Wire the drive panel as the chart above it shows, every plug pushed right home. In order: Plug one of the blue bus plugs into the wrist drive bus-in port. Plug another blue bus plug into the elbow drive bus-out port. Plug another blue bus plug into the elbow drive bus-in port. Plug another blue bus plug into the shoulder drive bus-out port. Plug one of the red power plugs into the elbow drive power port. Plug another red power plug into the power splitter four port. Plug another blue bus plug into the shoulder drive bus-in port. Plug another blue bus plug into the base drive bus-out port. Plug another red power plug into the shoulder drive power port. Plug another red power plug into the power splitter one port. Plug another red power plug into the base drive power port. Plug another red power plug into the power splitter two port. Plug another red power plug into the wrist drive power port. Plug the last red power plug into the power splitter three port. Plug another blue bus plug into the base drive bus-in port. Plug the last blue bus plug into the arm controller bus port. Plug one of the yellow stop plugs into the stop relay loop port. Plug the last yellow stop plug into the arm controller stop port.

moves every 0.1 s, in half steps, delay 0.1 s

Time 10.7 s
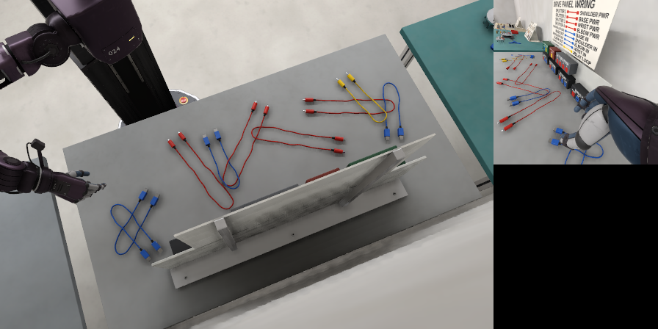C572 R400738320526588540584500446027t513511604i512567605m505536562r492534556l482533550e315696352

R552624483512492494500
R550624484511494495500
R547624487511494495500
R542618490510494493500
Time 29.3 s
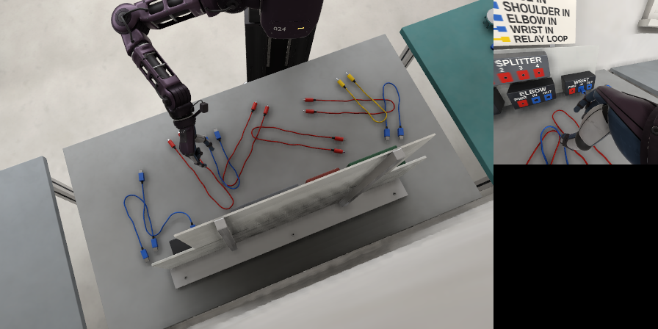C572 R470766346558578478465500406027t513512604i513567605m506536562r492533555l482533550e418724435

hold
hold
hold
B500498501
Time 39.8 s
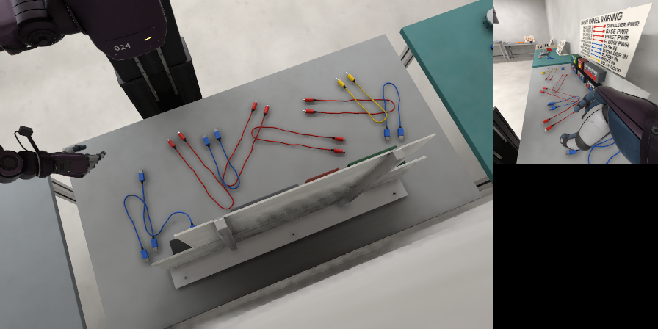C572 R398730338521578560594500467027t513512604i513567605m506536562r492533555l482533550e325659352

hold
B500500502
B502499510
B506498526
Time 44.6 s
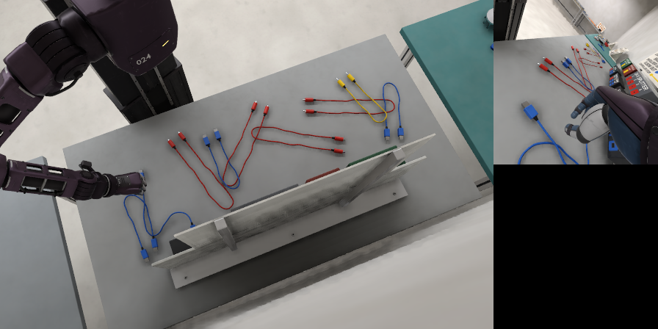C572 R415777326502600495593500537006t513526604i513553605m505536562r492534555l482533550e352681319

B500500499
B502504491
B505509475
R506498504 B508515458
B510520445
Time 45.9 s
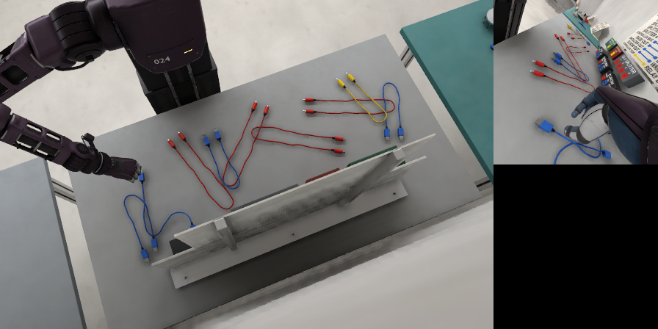C572 R410777337500600495600500502008t512525604i513554605m505536562r492534556l482533550e349681353

hold
hold
hold
hold
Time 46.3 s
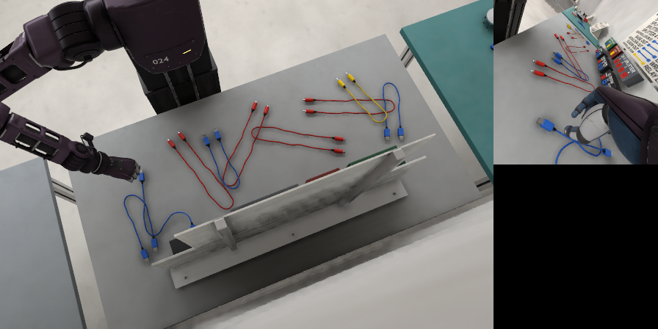C572 R410777337500600495600500502008t512525604i513554605m505536562r492534556l482533550e348681353

R503500501494498501500
R503500501487496500500
R504498500479494499500
R506500499474492498500
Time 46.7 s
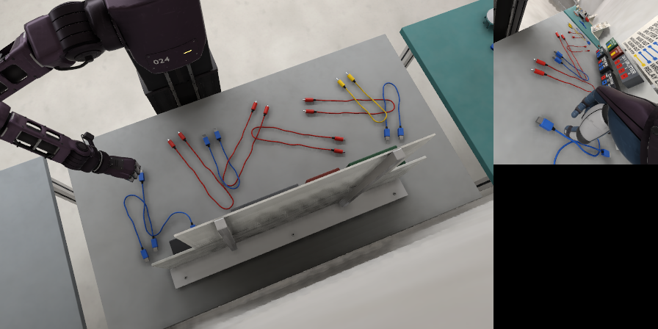C572 R410777337500599489600501504008t512525604i513554605m505536562r492534556l482533550e348682354

R507502492460486496500
R507508483447482493500
R507516474439480491500
R507528470438482489500
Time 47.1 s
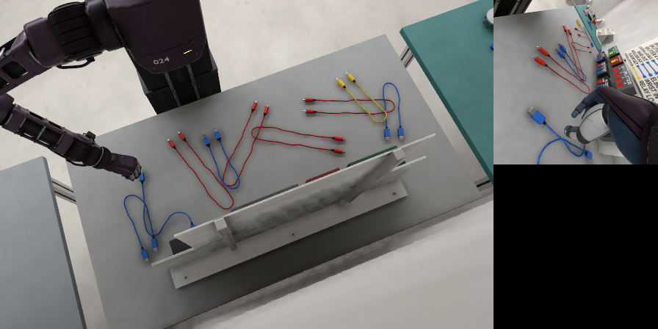C572 R411778334506592461599500514008t512525604i513554605m505536562r492534556l482533550e348686364

R506542472445484490500
R505552479455486491500
R507554487473490496500
R506550495
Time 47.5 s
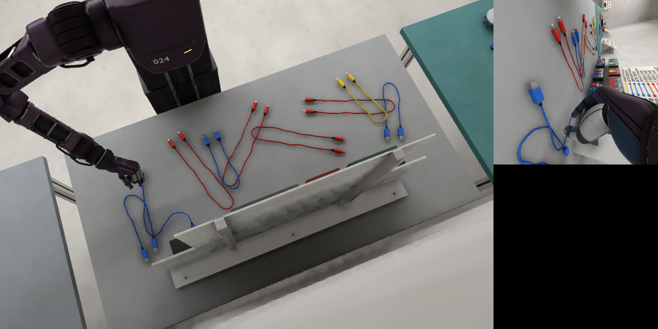C572 R412785328517572433597500525008t512525604i513554605m505536562r492534556l482533550e353697367

R504530498497500499500
R502512499500500500500
hold
hold
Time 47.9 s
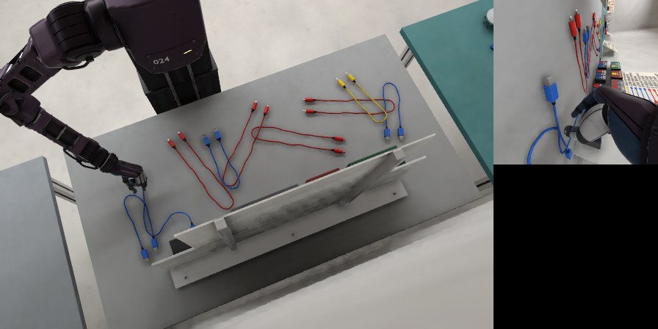C572 R412791327518570431597500525008t512525604i513554605m505536562r492534556l482533550e355700367

hold
R507512501500510500500
R513524503500518500500
R513532504500522500500
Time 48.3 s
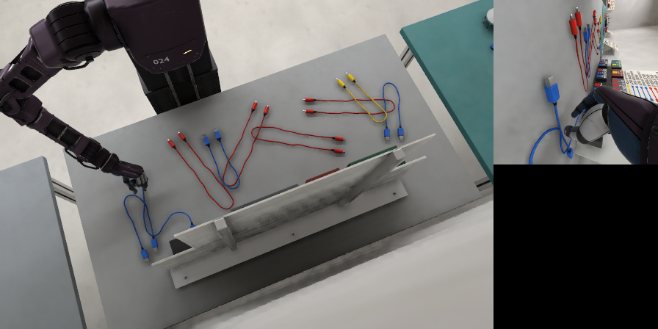C572 R413793327514571431598500520008t512525604i513554605m505536562r492534556l482533550e357703370

R513530504500518500500
R508524503
R504518500501504502500
hold
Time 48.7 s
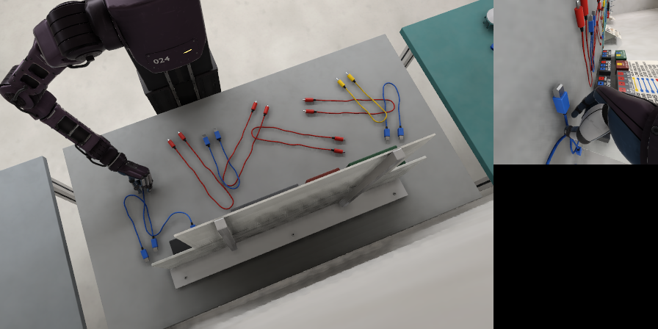C572 R414798328509571430599500512008t512525604i513554605m505536562r492534556l482533550e360708374

hold
hold
hold
Rt500505500i500496500
hold
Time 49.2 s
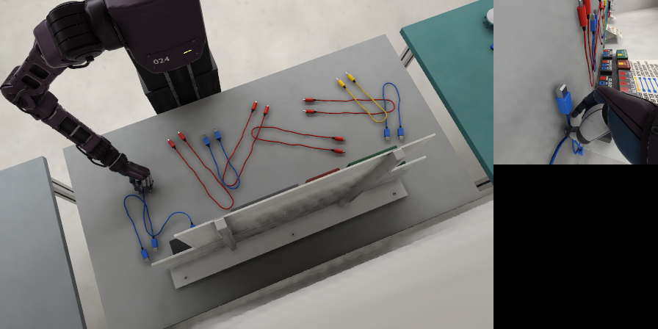C572 R414798328508571430599500512007t512525604i513554605m505536562r492534556l482533550e361708374

R502500499499500498500i500495500
Rt500504500i501495500
Rt500504500i501495500
Rt500504500i501495500
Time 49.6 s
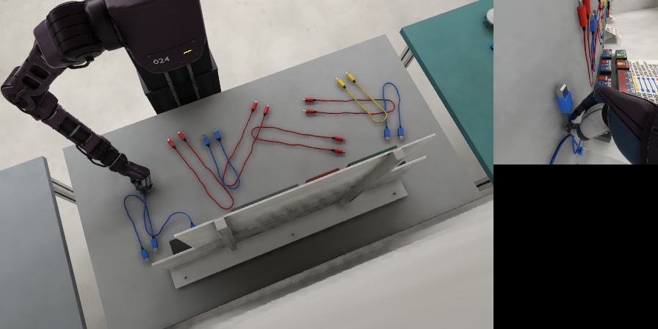C572 R414798328509570430599499512000t513530604i513549606m505536562r492534556l482533550e361708374

R504500500t500504500i501495500
R509502500t500504500i501494499
R520502499t500505500i501494499
R533502499t500506500i501494498
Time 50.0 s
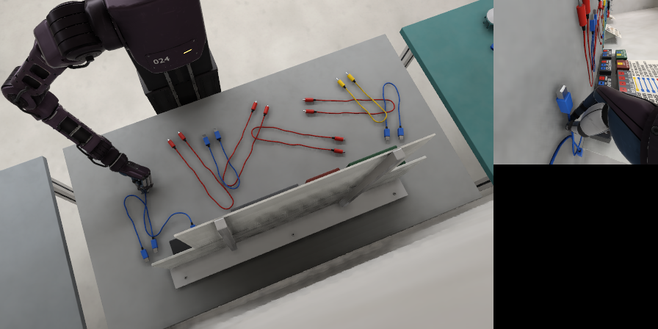C572 R416798328509570430599499512000t513532605i514545606m505536562r492534556l482533550e362709374

R542500499t500506498i501493498l500500499
R547500499t501512496i502487496m500500498r500500498l500500498
R547500499t501514495i502487495m500500497
R547502499r500500497l501500498
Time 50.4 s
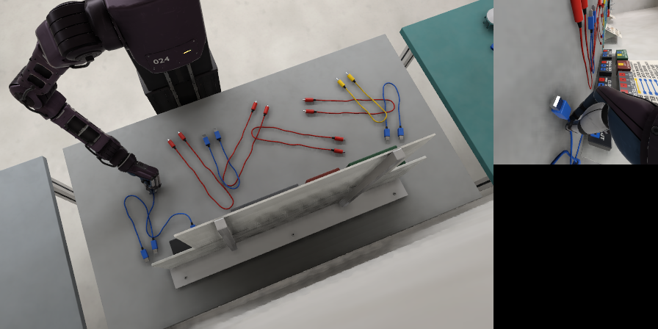C572 R424798328509570430599500512000t513532606i514544606m505536560r492534554l482533549e365712377

R544500498m500500497l501500498
R544500498m500500497r500500498
R535500498r500500498l500500498
R521500498t501512496i502488496m500500497r500500498l500500498
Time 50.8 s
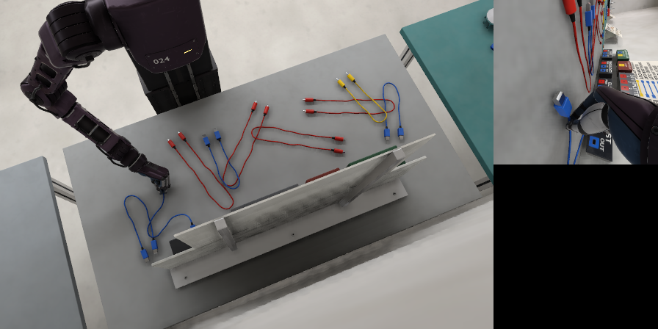C572 R431798327509570430599500512000t513532606i514545606m505536557r492534552l483533547e369716379

Rt501511496i502489496r500500498
Rt501509497i502491497m500501498r500501498l500501499
Rm500501500
Rm500500501r499501500
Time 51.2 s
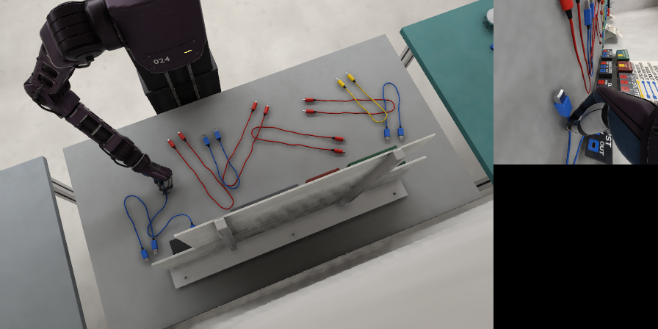C572 R432798327509570430599499512000t513531606i515543605m505537555r492534549l482534545e370716379

Rt500510497m500500502
Rt500506498i500497499m500500503r500500501l500500501
R501500502t500499499i499507501m500500505r500500502l500500502
Rt500494499i498511500m500500505r500498503l500499503
Rt500493499i498514501m500500504r500498503l500500503
Ri498514499r500499503
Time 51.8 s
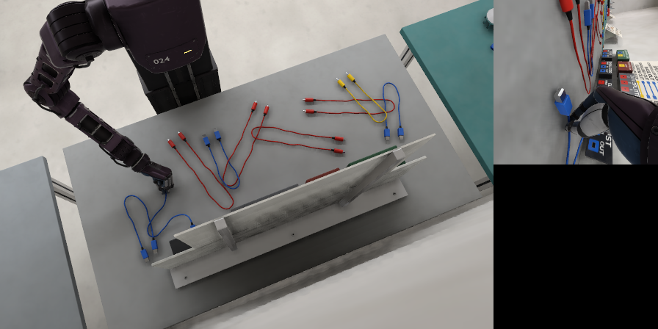C572 R432798327509570430599499512001t513529605i514548606m505537561r492533552l482533547e370716380

Ri499506499l500500501
Rt500499500i500500499l500500501
Ri500497500r500501501
R502498499
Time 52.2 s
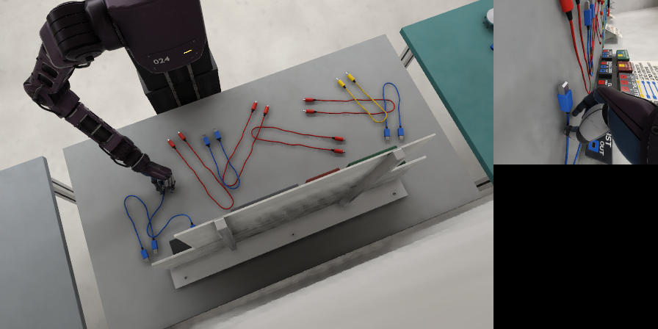C572 R432798327509570430599500512010t513524605i513557605m505537562r492533554l482534549e370716380

R502494499
R497480499l501499500
R494468501
R491462500
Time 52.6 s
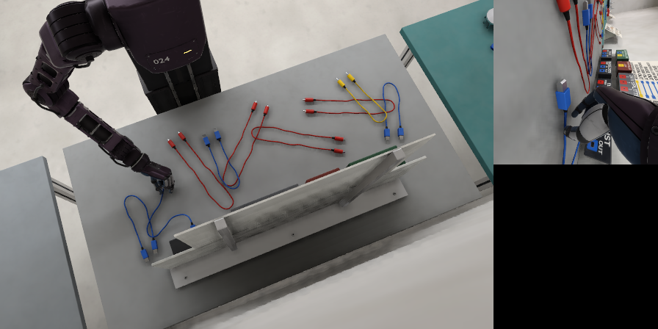C572 R432796327509571430599500512009t513524605i513555606m505537562r492534555l482533549e368715381

R491462500l500500501
R490460498
R491462500
R496476500
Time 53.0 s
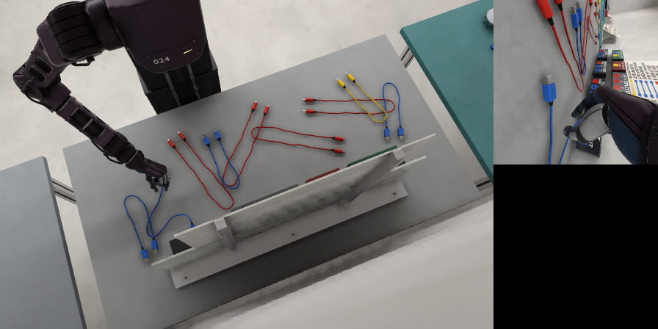C572 R430789327509571430599500512009t513524605i513555606m505537562r492534555l482533550e365711383

hold
hold
R502500499
hold
R500488500501500502500t500489500i500511500
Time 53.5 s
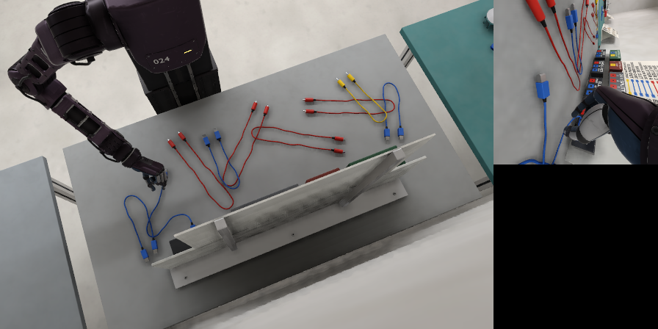C572 R429786327509570430599500512009t513524605i513555606m505537562r492534555l482533550e363710384

R498464501503502501500t500488500i500512500
R491448505516506501500
R479446508535512502500
R468456512552518505500
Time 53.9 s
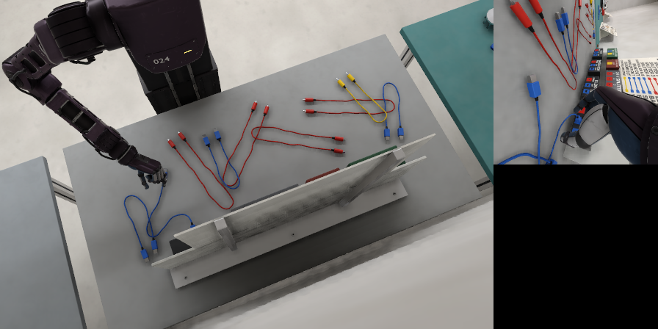C572 R426778329505578438600499508026t513513605i513566606m505537562r492534555l482533550e359705387

R460472514563522504500e467462479
R460484514564522501500
R467494510560522499500
R479498504553518498500
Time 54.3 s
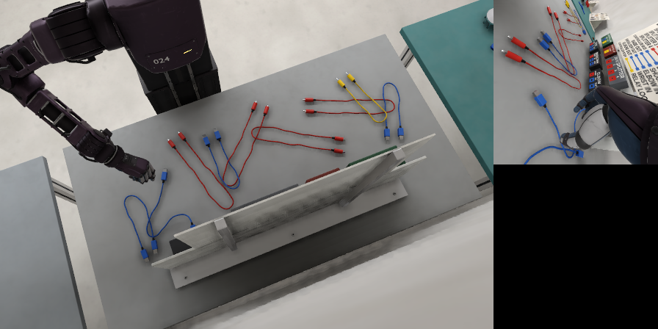C572 R418774333499597474600500493027t513512605i513567606m505537562r492534555l482533550e353698380

R491500500541514497500
R497498499526508498500
hold
hold
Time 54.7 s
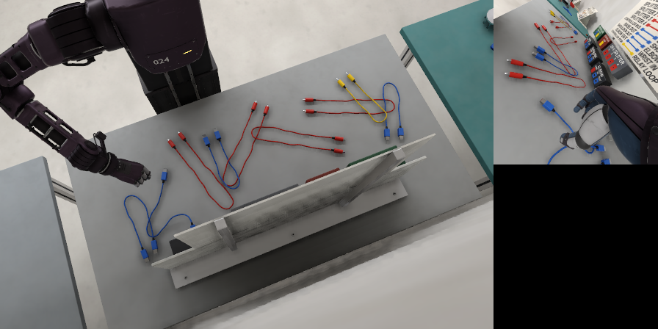C572 R416774333499600494599500486027t513512605i513567606m505537562r492534555l482533550e351695373

hold
R504500498500500500500
R504500498
B500500501
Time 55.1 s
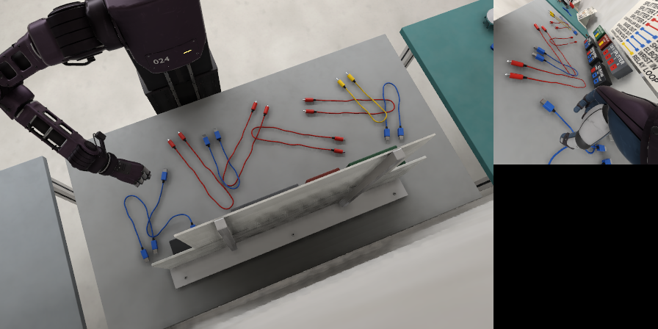C572 R417774333499600495599500486027t513512605i513567606m505537562r492534555l482533550e351695373

R503500501 B499500509
B498500524
B496500541
B495500555
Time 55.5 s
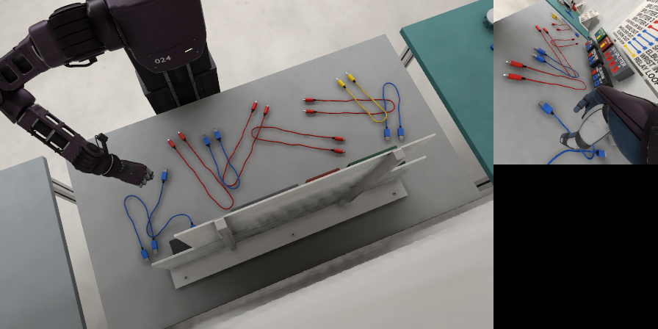C572 R421774332500600494600500493027t513512605i513567606m505537562r492534555l482533550e354695367

B494501564
B494501566
B494500564
B494500556
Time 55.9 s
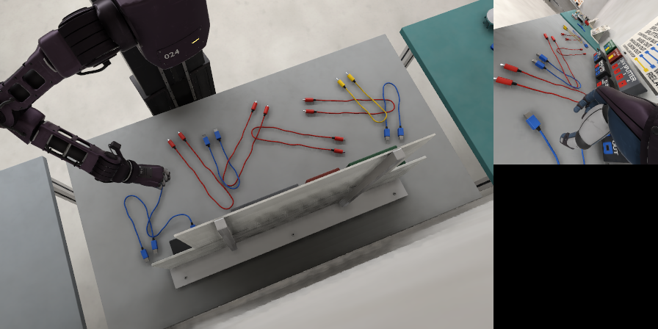C572 R435774330501600495599500512027t513512605i513567606m505537562r492534555l482533550e362695352

B495500543
B497500528
hold
hold
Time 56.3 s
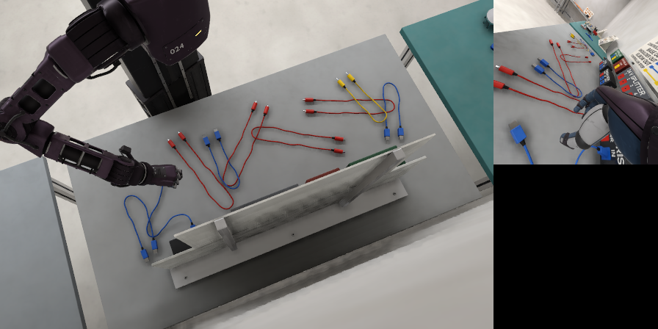C572 R441774331501600495598500521027t513512605i513567606m505537562r492534555l482533550e367695346

R503500501503500501500 B500500500
R502500499511504503500
R499500498522508504500
R492500497532512506500
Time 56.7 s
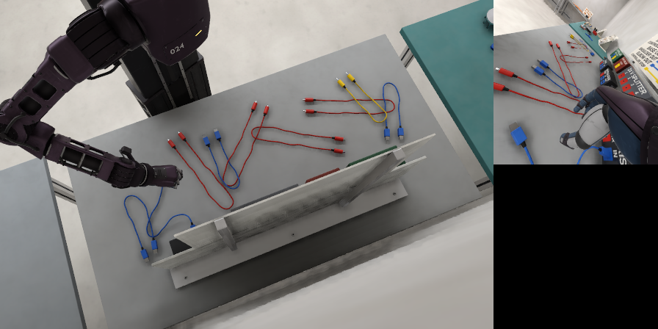C572 R441774331500600499598500520027t513512605i513567606m505537562r492534555l482533550e367695345

R483502497539516507500
R473508500544518507500
R465514502548518507500
R459522503552518505500
